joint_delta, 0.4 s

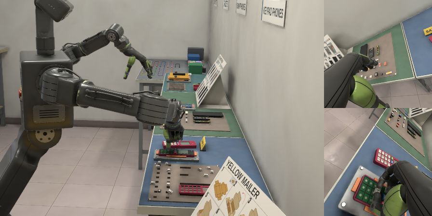R joints 82 38 -98 98 85 -41 -6, 482 -52 912, 0 0 -100, 41 91 0, 2, tips 18 34 106, 19 58 108, 7 44 64, -10 41 58, -22 41 53. L joints 86 71 -58 120 75 -90 45, 448 305 1144, 0 0 -100, -100 0 0, 96, tips 15 12 123, 21 -106 124, 4 -106 125, -13 -107 122, -28 -104 102. Torso joints 455. Base. Camera -83 -1639 1505, 31 92 -24, 95 -31 3

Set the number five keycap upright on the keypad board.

R481499507481532508468498t500503498i500496498m500500500r500500500l500500500 B500500500
